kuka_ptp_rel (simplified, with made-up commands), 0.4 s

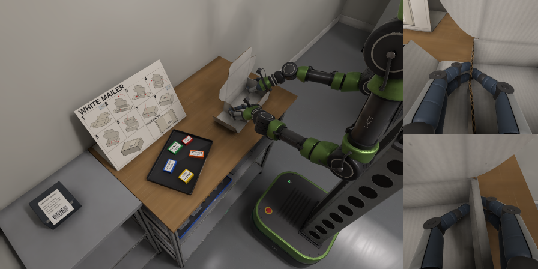R joints -10 -5 86 49 -43 53, 576 -96 22, 75 -3 -66, 3 -100 8, 9, tips 0 -10 142, 12 17 146, -12 16 146. L joints -9 -16 92 71 -31 29, 529 118 39, 87 4 -49, 5 -100 0, 0, tips 0 7 144, 12 -7 147, -12 -7 146. Torso joints 750. Base. Camera 92 851 929, 40 -46 -79, -75 -66 1

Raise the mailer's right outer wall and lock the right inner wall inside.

R: PTP_REL {A1 1.79, A2 -0.33, A3 1.22, A4 4.23, A5 -2.48, A6 -1.13}
R: GRIP(0.0)
R: SET_thumb({thumb_x 0.0, thumb_y 1.9, thumb_z -0.2})
R: SET_index({index_x 0.0, index_y -2.2, index_z -0.1})
R: SET_middle({middle_x 0.0, middle_y -1.2, middle_z -0.9})
L: PTP_REL {A1 0.06, A2 0.02, A3 -0.11, A4 0.17, A5 -0.04, A6 -0.20}
